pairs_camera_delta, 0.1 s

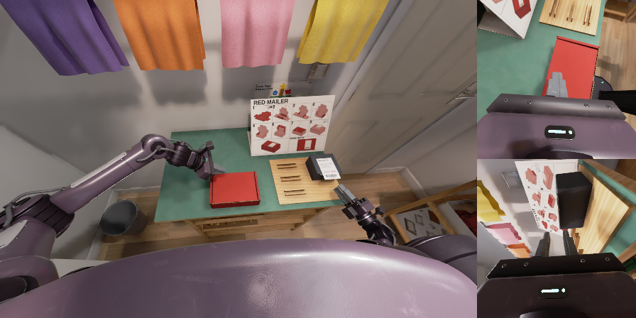R 441 131 697, -43 -75 50, 0 56 83, 26. L -69 47 678, 62 30 72, 24 80 -54, 0. Base. Head -5 56. Camera 1586, 0 -56 -83

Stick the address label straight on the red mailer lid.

R: position x=+0 y=+1 z=+1 rotation rx=+0.0 ry=+0.1 rz=+0.0 | L: position x=+0 y=+0 z=+0 grip=+1 | base forward=+0 left=+0 turn_left=+0.0
